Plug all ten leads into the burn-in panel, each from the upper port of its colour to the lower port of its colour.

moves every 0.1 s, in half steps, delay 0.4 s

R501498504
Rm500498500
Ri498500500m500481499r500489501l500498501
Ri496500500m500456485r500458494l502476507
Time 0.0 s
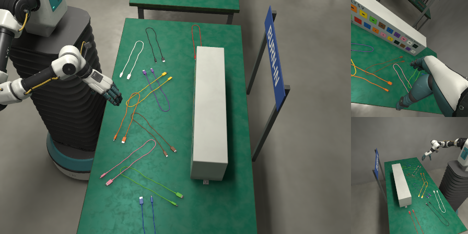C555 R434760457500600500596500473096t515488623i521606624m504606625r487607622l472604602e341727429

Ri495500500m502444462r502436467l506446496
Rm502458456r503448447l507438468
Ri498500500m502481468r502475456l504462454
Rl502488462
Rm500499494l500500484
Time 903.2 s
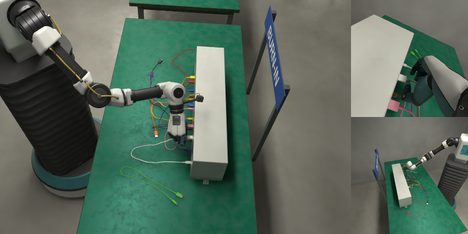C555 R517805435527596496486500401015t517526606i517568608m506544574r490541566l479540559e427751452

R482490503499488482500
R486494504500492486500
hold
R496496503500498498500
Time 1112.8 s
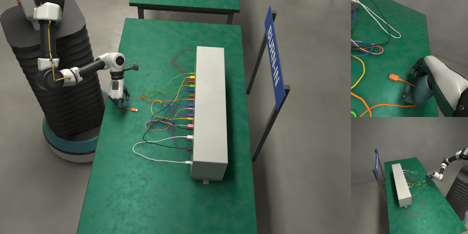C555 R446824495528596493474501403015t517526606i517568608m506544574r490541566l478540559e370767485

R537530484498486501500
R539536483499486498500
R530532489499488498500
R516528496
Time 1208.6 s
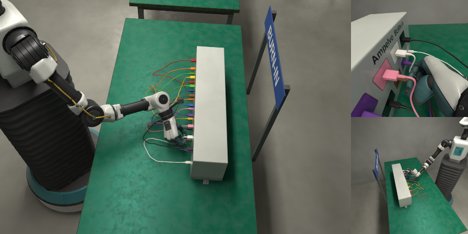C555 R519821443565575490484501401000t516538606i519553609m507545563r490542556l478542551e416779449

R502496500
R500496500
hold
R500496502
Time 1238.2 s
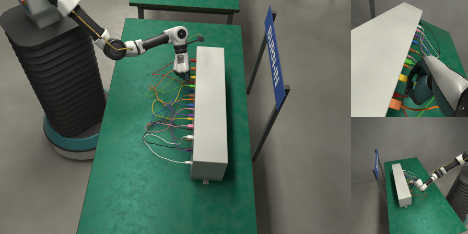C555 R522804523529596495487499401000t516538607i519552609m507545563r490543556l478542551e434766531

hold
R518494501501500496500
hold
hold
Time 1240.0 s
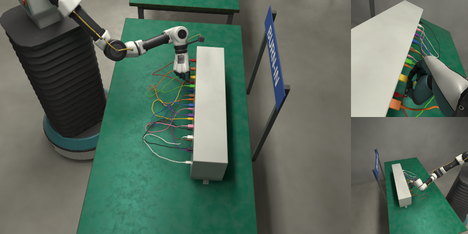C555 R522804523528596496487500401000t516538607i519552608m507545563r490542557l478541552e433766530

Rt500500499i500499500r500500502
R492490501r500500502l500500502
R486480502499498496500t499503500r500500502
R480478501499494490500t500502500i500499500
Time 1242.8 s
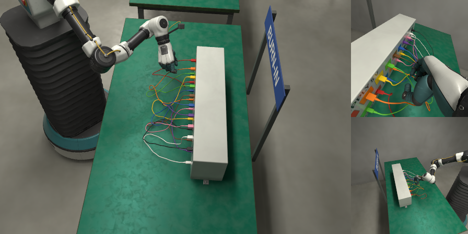C555 R506789524541591498495500400012t517528607i517566607m506543574r490540567l478539559e425752500

B467531500
B474524500
B484515500
hold
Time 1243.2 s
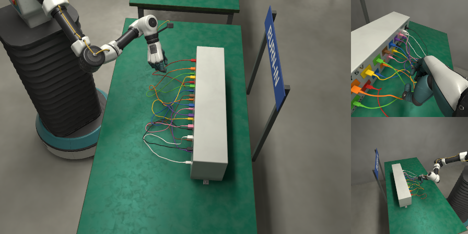C555 R490789525541591498495500400012t517528607i517566607m506543574r490540567l478539559e409751501

hold
hold
hold
hold
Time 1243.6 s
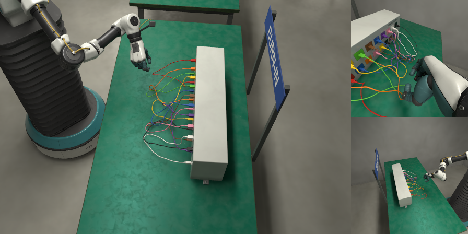C555 R474788525541591498495500400012t517528607i517566607m506543574r490540567l478539559e394752502

hold
hold
hold
hold
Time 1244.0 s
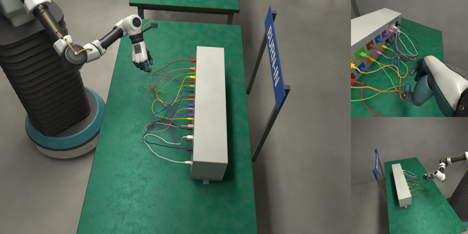C555 R476789525541591498495500400012t517528607i517566607m506543574r490540567l478539559e394752502

hold
hold
Rt499491501i499508500
Rt498484507i498519510
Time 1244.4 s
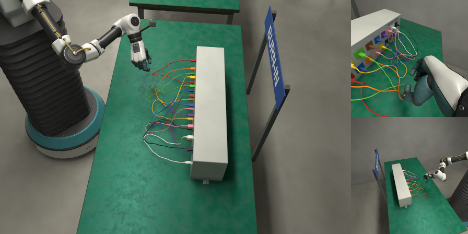C555 R474788525541591498495500400012t517528607i517566607m506543574r490540567l478539559e394752502

Rt498479514i497528517
Rt499472515i499532513
Rt501475509
Rt500484503
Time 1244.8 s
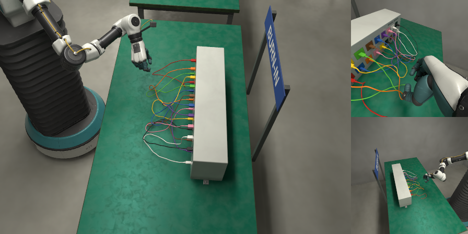C555 R475789525541591498495500400014t517526607i517567608m506543574r490540567l478539559e394752502

Rt499493499
hold
Rt500499500
hold
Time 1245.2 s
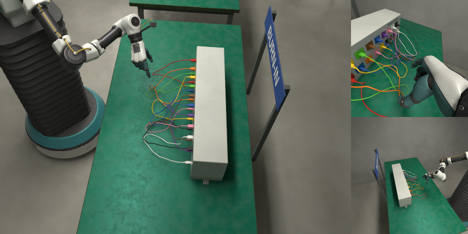C555 R475789525541591498495500400064t516495624i515604624m506543574r490540567l478539559e394752502

hold
hold
hold
hold
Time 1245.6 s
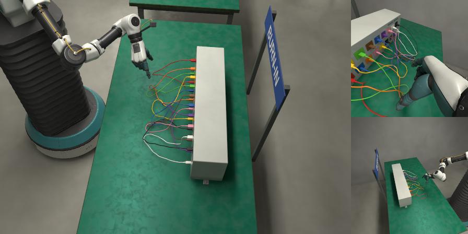C555 R475789525541591498495500400072t515488623i515606623m506543574r490540567l478539559e394752502

hold
hold
hold
hold
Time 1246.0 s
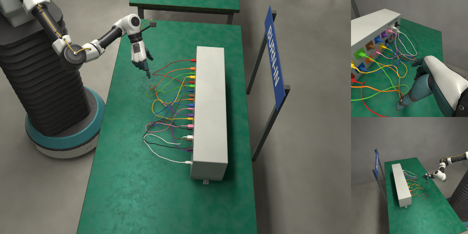C555 R475789525541591498495500400072t515488623i515606623m506543574r490540567l478539559e394752502

hold
hold
hold
hold
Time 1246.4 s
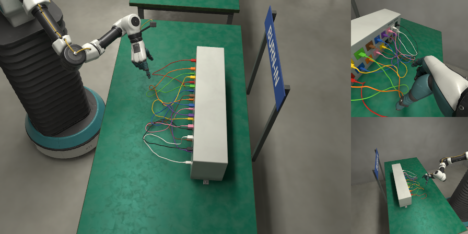C555 R475789525541591498495500400072t515488623i515606623m506543574r490540567l478539559e394752502

done
